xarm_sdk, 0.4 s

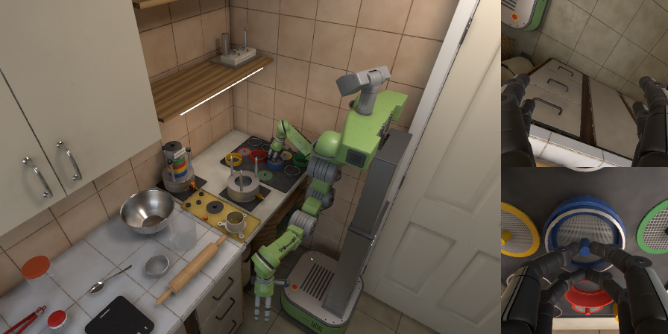R 532 -185 56, 22 -1 -98, 0 100 0, 9, tips 19 -12 147, 18 13 146, -18 7 144, -18 -5 143. L 77 638 100, 0 0 -100, -45 89 0, 126, tips 18 74 147, 18 -74 147, -18 -74 147, -18 74 147. Base. Camera -210 1144 1221, 44 -64 -63, -82 -57 0
right.set_servo_cartesian([532.2, -184.7, 56.2, -179.7, 12.8, 179.8])
right.set_gripper_position(57)
right.move_thumb(18.7, -11.7, 146.9)
right.move_index(18.4, 12.8, 146.4)
right.move_middle(-18.4, 6.7, 143.7)
right.move_ring(-18.4, -5.3, 143.4)
left.set_servo_cartesian([77.4, 637.8, 99.9, -180.0, -0.2, -153.0])
left.set_gripper_position(850)
left.move_thumb(18.4, 74.0, 146.6)
left.move_index(18.4, -74.1, 146.5)
left.move_middle(-18.4, -74.1, 146.5)
left.move_ring(-18.4, 74.1, 146.5)
base.move(0.0, 0.0, 0.0)

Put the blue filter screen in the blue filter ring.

right.set_servo_cartesian([531.7, -185.1, 46.9, -179.7, 12.8, 179.8])
right.set_gripper_position(0)
right.move_thumb(18.7, -1.6, 142.7)
right.move_index(18.4, -1.3, 140.3)
right.move_middle(-18.4, 0.4, 140.7)
right.move_ring(-18.4, 0.8, 140.4)
left.set_servo_cartesian([77.5, 637.6, 100.1, -180.0, -0.1, -153.0])
base.move(-0.1, 0.1, 0.0)
